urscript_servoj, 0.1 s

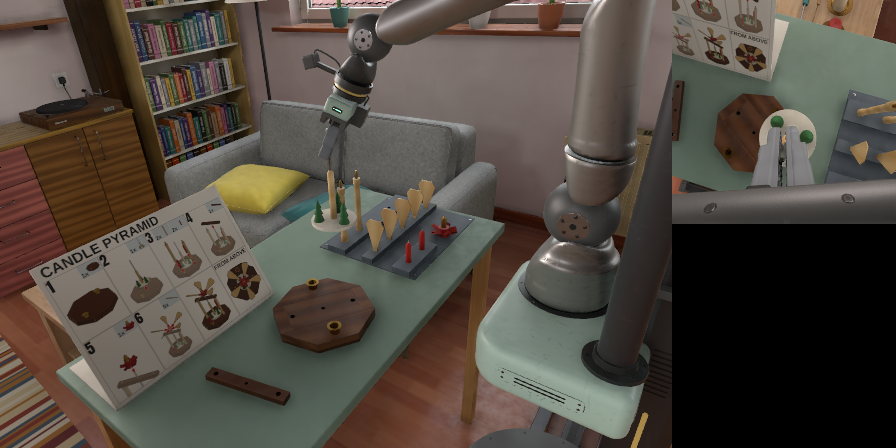R joints 0 -4 16 115 5 44 -8, 474 141 332, 40 16 -90, 36 -93 0, 3. Torso joints 479. Base. Camera -83 795 642, 56 -67 -48, -79 -61 -7
servoj([-0.0086, -0.0720, 0.2737, 2.0057, 0.0826, 0.7674, -0.1335])
rq_move(247)
set_torso([0.479])
set_base([0.000, 0.000, 0.0000])

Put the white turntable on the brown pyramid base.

servoj([-0.0486, -0.0343, 0.3250, 2.0746, 0.0402, 0.6591, -0.0579])
rq_move(255)
